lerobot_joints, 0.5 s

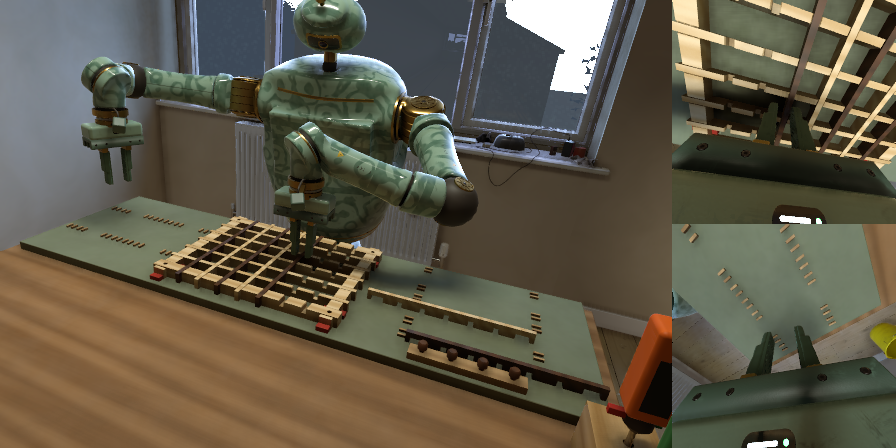R joints 116 71 -93 112 -123 117 -67, 480 -359 905, 0 0 -100, 93 -36 0, 30. L joints 84 28 -68 113 127 -136 -49, 474 99 835, 0 0 -100, 3 -100 0, 19. Torso joints 186. Base. Camera 1196 416 1231, -87 -30 -39, -36 93 8
{"right_j1.pos": 116.1, "right_j2.pos": 71.1, "right_j3.pos": -92.5, "right_j4.pos": 112.4, "right_j5.pos": -123.5, "right_j6.pos": 116.8, "right_j7.pos": -66.7, "right_grip.pos": 27, "left_j1.pos": 84.0, "left_j2.pos": 28.4, "left_j3.pos": -68.0, "left_j4.pos": 112.6, "left_j5.pos": 126.9, "left_j6.pos": -136.2, "left_j7.pos": -48.6, "left_grip.pos": 17, "t1.pos": 185.9, "forward.pos": 0.0, "left.pos": 0.0, "turn_left.pos": 0.0}

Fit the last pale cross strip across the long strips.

{"right_j1.pos": 116.2, "right_j2.pos": 71.2, "right_j3.pos": -92.5, "right_j4.pos": 112.5, "right_j5.pos": -123.5, "right_j6.pos": 117.0, "right_j7.pos": -66.8, "right_grip.pos": 27, "left_j1.pos": 86.9, "left_j2.pos": 39.8, "left_j3.pos": -66.9, "left_j4.pos": 115.1, "left_j5.pos": 129.9, "left_j6.pos": -133.2, "left_j7.pos": -37.1, "left_grip.pos": 20, "t1.pos": 185.1, "forward.pos": 0.0, "left.pos": 0.1, "turn_left.pos": 0.0}
